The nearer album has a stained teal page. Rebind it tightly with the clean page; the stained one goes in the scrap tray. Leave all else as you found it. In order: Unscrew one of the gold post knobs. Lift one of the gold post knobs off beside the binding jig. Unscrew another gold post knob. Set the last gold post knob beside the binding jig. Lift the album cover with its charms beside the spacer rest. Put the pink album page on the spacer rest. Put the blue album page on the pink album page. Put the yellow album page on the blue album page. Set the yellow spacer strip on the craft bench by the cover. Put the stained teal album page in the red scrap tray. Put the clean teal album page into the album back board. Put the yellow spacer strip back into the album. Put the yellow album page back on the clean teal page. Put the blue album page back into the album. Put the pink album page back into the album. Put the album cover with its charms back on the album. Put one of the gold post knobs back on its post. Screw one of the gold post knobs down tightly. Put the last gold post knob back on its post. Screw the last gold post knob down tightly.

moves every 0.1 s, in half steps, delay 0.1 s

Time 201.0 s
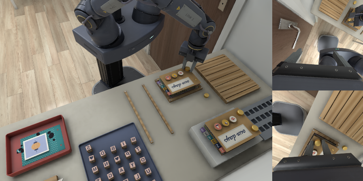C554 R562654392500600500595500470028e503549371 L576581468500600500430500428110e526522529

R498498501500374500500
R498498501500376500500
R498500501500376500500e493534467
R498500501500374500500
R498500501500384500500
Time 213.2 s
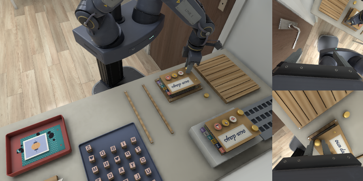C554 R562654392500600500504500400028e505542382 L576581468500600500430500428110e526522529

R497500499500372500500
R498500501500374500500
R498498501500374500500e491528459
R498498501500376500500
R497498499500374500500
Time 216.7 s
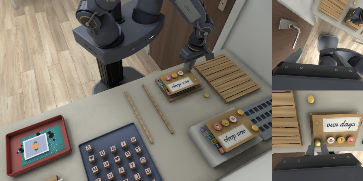C554 R563654392500600500407500463020e508539392 L576581468500600500430500428110e526522529

R498500501499624498500
R498500501499624498500
R498500501500626500500
R498500501500628500500
R498500501499620498500
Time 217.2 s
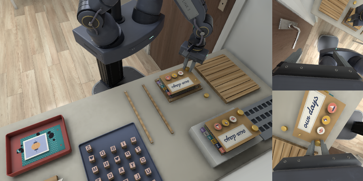C554 R562654392500600501426499567020e511538405 L576581468500600500430500428110e526522529

R498500501497576499500
hold
R498500501500506500500
hold
hold
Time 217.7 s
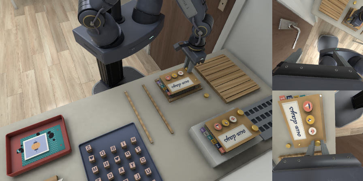C554 R562654392500600500463500593020e513538412 L576581468500600500430500428110e527522529

R498500501500494500510
R498500501500490500508
R498500501500480500500e495498482
R498500501500464500500
R496498497500430500500
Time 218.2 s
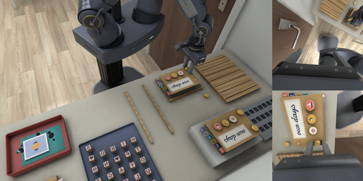C554 R563654392499600500450500587028e513538409 L576581468500600500430500428110e527522529

R497498499502398499500
R497498499502382499500
R497498499500376500500
R497498499500376500500
R498500501500378500500
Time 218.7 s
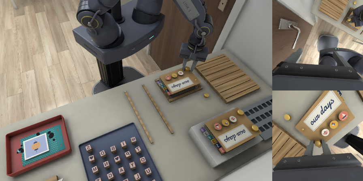C554 R562654392500600500401500515028e510538400 L576581468500600500430500428110e526522529

R498498501500378500500
R498498501500376500500
R497498499501378502500
R497500499501380502500
R498500501500378500500
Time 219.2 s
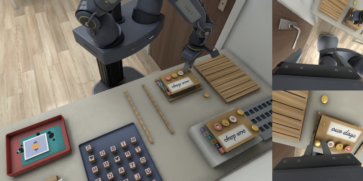C554 R562654392499600500440499420028e507540389 L576581468500600500430500428110e526522529

R498498501500376500500
R498498501500374500500
R497498499500376500500
R497500499500376500500e488526454
R498498501501378502500
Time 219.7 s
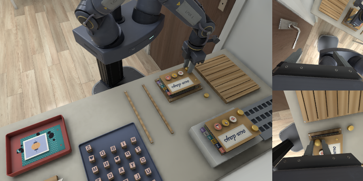C554 R562654391500600499543499410028e504544379 L576581468500600500430500428110e526522529

R498500501501376502500
R498498501500376500500
R497498499500378500500
R498498501500376500500
R498500501500376500500
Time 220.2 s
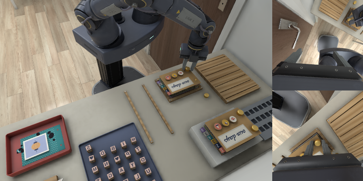C554 R562654391500600499600500497028e502551369 L576581468500600500430500428110e526522529

R498500501502386499500
R498500501500424500500
R498498501500470500500
hold
hold
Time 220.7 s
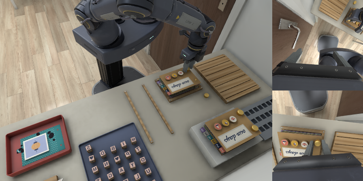C554 R563654392500600500581500559028e501555364 L576581468500600500430500428110e526522529

R497500499500500500487
hold
hold
R498498501
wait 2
R498498501500502500500
R498498501500510500493
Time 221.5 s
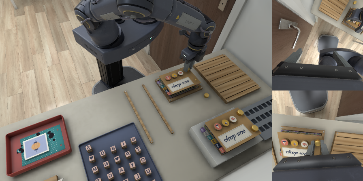C554 R562654392500600500581500559020e501555364 L576581468500600500430500428110e526522529

R498498501500526500500
R498498501500564500500e502490508
R498498501500600500500
R498498501499620498500
R498498501499620498500
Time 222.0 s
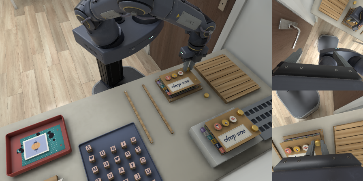C554 R562654392500600500599500511019e502552368 L576581468500600500430500428110e526522529

R498498501500592500500
R499498498500564500500
R499498498500546500500
R497498499500542500500
R498498501499542498500
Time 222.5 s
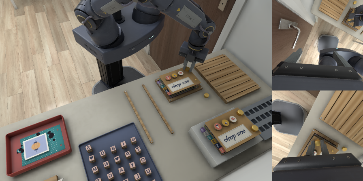C554 R563654392500600500586500450019e503548372 L576581468500600500430500428110e526522529

R498498501499546498500
R498498501500572500500
R498498501500598500500
R498498501500588500500e505488522
R497498499500560500500
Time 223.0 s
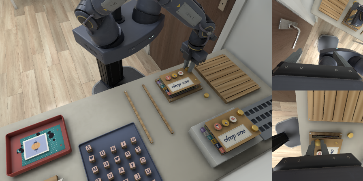C554 R563654392500600500545500411019e504545377 L576581468500600500430500428110e526522529

R497498499500546500500
R497498499500542500500
R497498499499540498500
R497498499499546498500
R497498499500574500500
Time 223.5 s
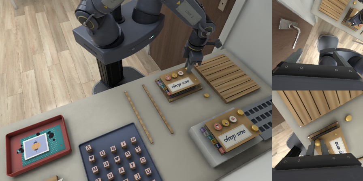C554 R563654392500600500501500400019e505543381 L576581468500600500430500428110e526522529

R498498501500604500500
R498498501500622500500
R498498501500622500500
R497498499500626500500
R497500499500626500500
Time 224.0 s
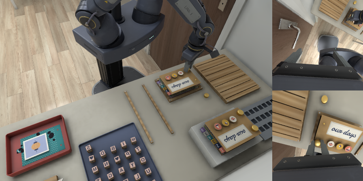C554 R562654392500600500417500444019e508539392 L576581468500600500430500428110e526522529

R497500499500624500500e512492542
R497498499498618501500
R497498499500474500500
hold
hold
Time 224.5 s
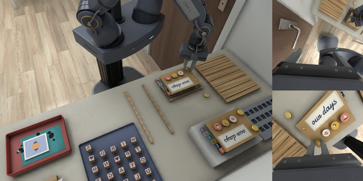C554 R563654392500600500400500507020e510538398 L576581468500600500430500428110e526522529

R497498499500498500500
hold
R497498499500504500490
R497498499500518500500
R498498501500536500500
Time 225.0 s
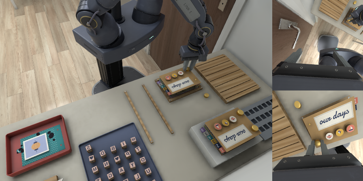C554 R563654392500600501401500485020e509538395 L576581468500600500430500428110e526522529

R498500501500558500500
R498500501500574500500
R498500501498584501500
R498500501498578501500
R498498501500548500500
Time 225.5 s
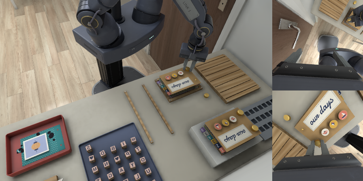C554 R563654392500600500407500536020e511538401 L576581468500600500430500428110e526522529

hold
R497498499500504500500
hold
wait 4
R495498498
hold
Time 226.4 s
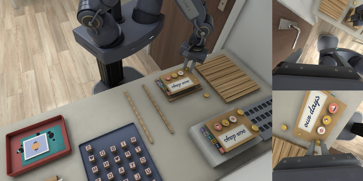C554 R563654392500600500416499555020e511538404 L576581468500600500430500428110e526522529

hold
R496498497500504500500
R496498497500512500500
R496498497500522500500
R497500499500530500500
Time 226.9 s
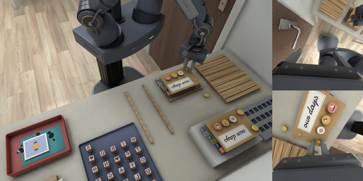C554 R563654392500600501421499561019e511537405 L576581468500600500430500428110e526522529

R497500499498532501500
R497498499498530501500
R498498501500528500500
R498498501500518500500
R497498499500500500500
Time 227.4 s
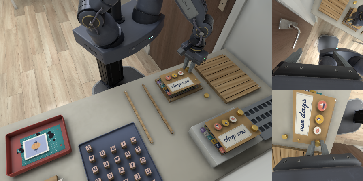C554 R562654391499600500436499577020e512538407 L576581468500600500430500428110e526522529

hold
hold
hold
hold
R498498501500498500511
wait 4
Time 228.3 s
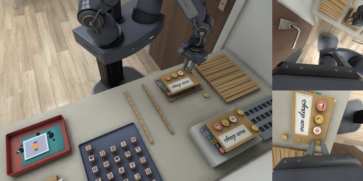C554 R562654391499600500435499576019e512538408 L576581468500600500430500428110e526522529

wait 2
R497498499
R497496499
R497492499
R498488501
R503482496499492498500
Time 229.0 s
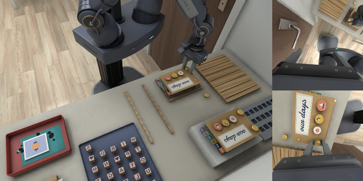C554 R562654391499600500435499576030e512537407 L576581468500600500430500428110e526522529

R506478490499476498500
R512480477502450499500
R520488466502426499500
R526494456500408500500
R528498455500400500500
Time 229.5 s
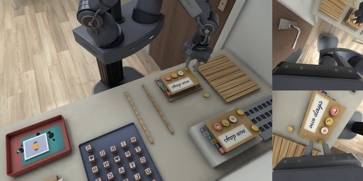C554 R566649386500600500410500543030e510538399 L576581468500600500430500428110e526522529

R528498455500396500500
R528498452502394499500
R530498451502394499500
R528500452502394499500
R529500454499394498500
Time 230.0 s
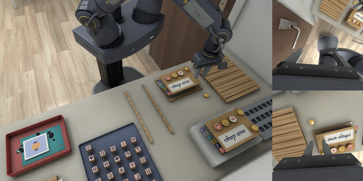C554 R573649375499600501407500464030e511544387 L576581468500600500430500428110e526522529

R529498454499396498500
R527502458499404498500
R523512462500416500500
R517528472500436500500
R511546483500458500500
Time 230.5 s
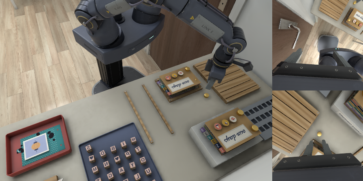C554 R580650364500600500468500405030e512555377 L576581468500600500430500428110e526522529

R504552491500478500500
R501544497
R497526499499498498500
R497510499
hold
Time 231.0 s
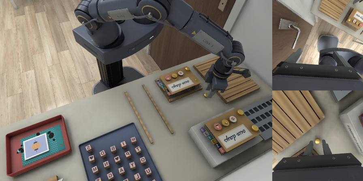C554 R582661361499600500488500401030e516563374 L576581468500600500430500428110e526522529

hold
R498500501
R497510502
R495520503
R497520502
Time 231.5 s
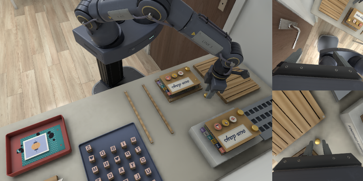C554 R582663361500600500488500401030e516563374 L576581468500600500430500428110e526522529

R498514501
R497506499
R497502499
hold
hold
hold
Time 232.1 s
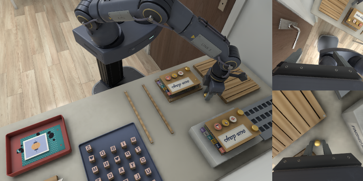C554 R582666361500600500488500401030e517565373 L576581468500600500430500428110e526522529

hold
R498498501500500500484
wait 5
R498498501500500500492
R498494501
R498490501
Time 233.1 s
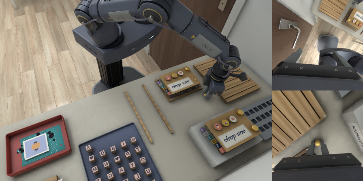C554 R582666361499600500488500401020e517565374 L576581468500600500430500428110e526522529

R497488499
R497474499
R498452501
R497438502500494500500
R493442504500482500500
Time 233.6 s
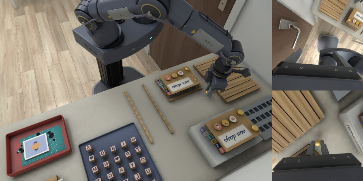C554 R582658361500600500488500401020e515562374 L576581468500600500430500428110e526522529

R489452509500460500500
R486464517500432500500
R479480521500412500500
R478490522500400500500e475494475
R476494523502394499500
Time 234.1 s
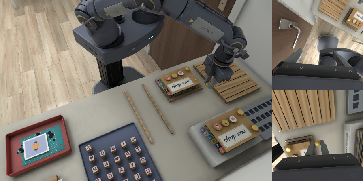C554 R579649365500600500539500408020e510555373 L576581468500600500430500428110e526522529

R477498524503390501500
R477498524500394500500
R477498524500392500500
R477498524500394500500
R476500523500392500500
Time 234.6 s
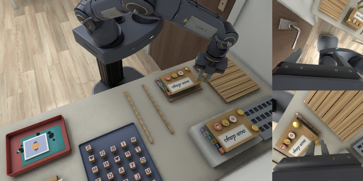C554 R573649371500600500598500479020e504554367 L576581468500600500430500428110e526522529

R476498523500394500500
R477498524500392500500
R479500523500398500500
R479500521500406500500
R484504516500426500500
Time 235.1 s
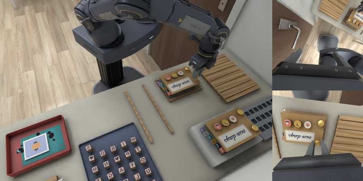C554 R568649377500600499575500566020e499555363 L576581468500600500430500428110e526522529

R488508511502452499500
R492510507503472501500
hold
hold
R498498501497500499500
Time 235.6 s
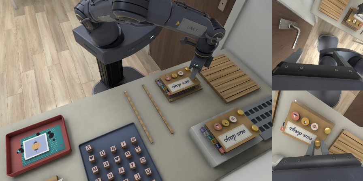C554 R566651379500600501551500586020e498557361 L576581468500600500430500428110e526522529

hold
hold
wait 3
R510500492
R518500488e509520495
R518504488e510522494
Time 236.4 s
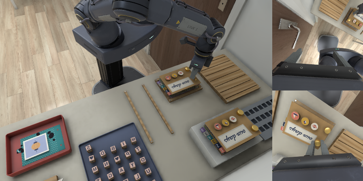C554 R567651378500600499551501586020e499558361 L575581468500600500430500428110e526522529

R510506492e508514498
R503506498
R501506502
R498506501
R498506501
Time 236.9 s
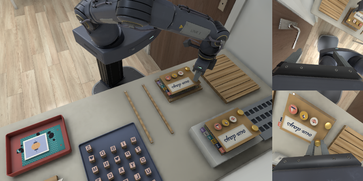C554 R570652376500600499551501586020e500560361 L575581468500600500430500428110e526522529

hold
hold
hold
R497500499500518500500
R497500499500540500500
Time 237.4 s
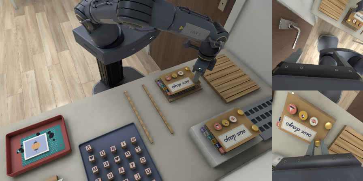C554 R570653376500600499551500586020e501561361 L576581468500600500430500428110e526522529

R497500499500576500500
R497500499500604500500
R497500499500622500500
R497500499500624500500
R497500499500624500500
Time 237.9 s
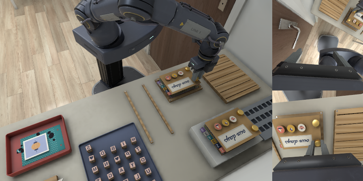C554 R570653376500600500595500533020e502557365 L576581468500600500430500428110e526522529

R497500499500626500500
R497500499498626501500
R498500501498628501500
R497500502500624500500e510484526
R497500502500624500500
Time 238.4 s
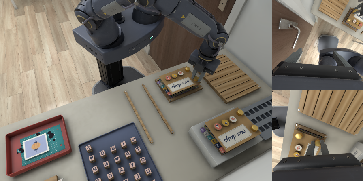C554 R570653376500600500563500422020e505550374 L576581468500600500430500428110e526522529

R497500502500624500500
R498500501500624500500
R497500502500624500500
R497500502500624500500
R497500502498626501500
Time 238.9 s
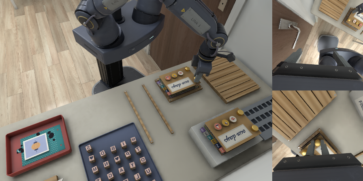C554 R570653376500600500470500405020e508546380 L576581468500600500430500428110e526522529

R498500501498622501500
R498500501500624500500
R498500501500626500500
R498500501500626500500
R498500501500626500500
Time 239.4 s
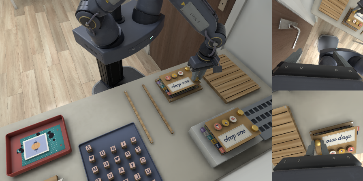C554 R570653376500600500401500484020e512544391 L576581468500600500430500428110e526522529

R498500501500626500500
R498500501500624500500e517500539
R498500501498626501500
R498500501498616501500
R498500501500574500500
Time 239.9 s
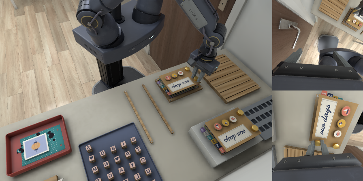C554 R570654376500600500442500581020e516543402 L576581468500600500430500428110e526522529

R498500501499532498500
hold
R498500501500500500500
hold
hold
R498500501500496500510
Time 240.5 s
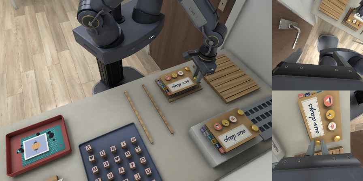C554 R570654376500600500472500596020e518544406 L576581468500600500430500428110e526522529

R498500501500490500508
R497500499500480500500
R497500499502466499500
R497500499502432499500
R500498500500398500500
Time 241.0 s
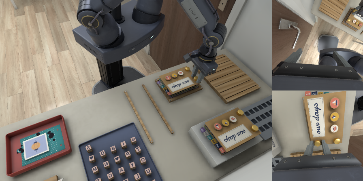C554 R570654376500600500454500589028e517543404 L576581468500600500430500428110e526522529

R497498499500380500500
R498498501500376500500
R497498499500376500500
R498498501500374500500
R497498499502376499500
